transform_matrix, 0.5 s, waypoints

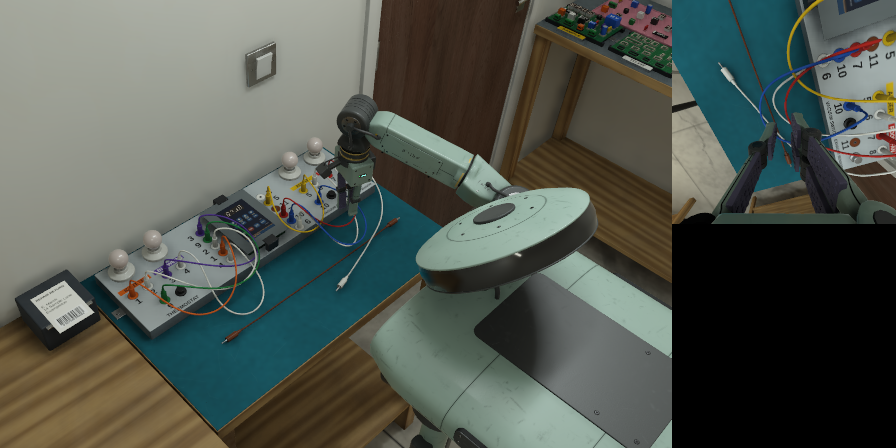R 629 -230 988, 1 0 -100, 95 -31 1, 18. Base. Camera -166 676 2112, 48 -52 -70, -70 -71 5
matrix: 0.313 0.950 0.010 0.629 0.950 -0.313 -0.003 -0.230 0.000 0.011 -1.000 0.988; gripper: 0.018
base: 0.000 0.000 0.000

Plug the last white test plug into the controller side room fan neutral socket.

matrix: -0.217 0.976 0.001 0.562 0.976 0.217 0.001 -0.161 0.001 0.001 -1.000 0.966
